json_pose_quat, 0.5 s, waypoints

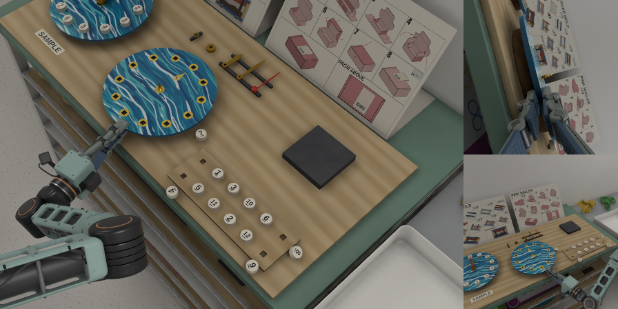R 450 441 38, 81 59 2, -1 -1 100, 7. Base. Camera 399 -455 1192, 19 53 -83, 94 -34 0
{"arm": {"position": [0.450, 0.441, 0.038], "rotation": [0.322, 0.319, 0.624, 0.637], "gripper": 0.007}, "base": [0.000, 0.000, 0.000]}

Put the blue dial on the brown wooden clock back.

{"arm": {"position": [0.447, 0.439, 0.037], "rotation": [0.304, 0.338, 0.644, 0.616], "gripper": 0.019}}
